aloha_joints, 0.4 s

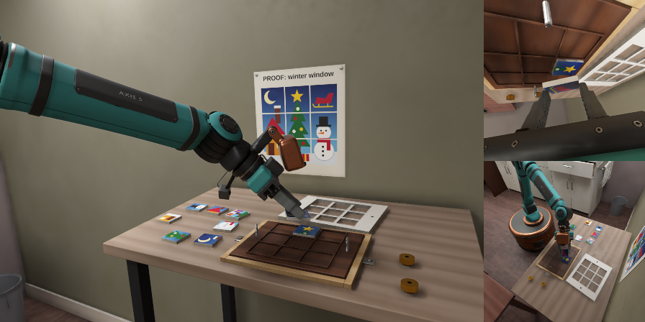R joints 30 17 94 -43 39 65, 771 -522 77, 26 -65 -71, 93 37 0, 47. Camera 93 -699 326, 90 39 -20, 39 -92 -6
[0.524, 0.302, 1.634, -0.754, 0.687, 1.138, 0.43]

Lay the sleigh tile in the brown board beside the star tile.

[0.515, 0.410, 1.496, -0.902, 0.926, 1.452, 0.37]
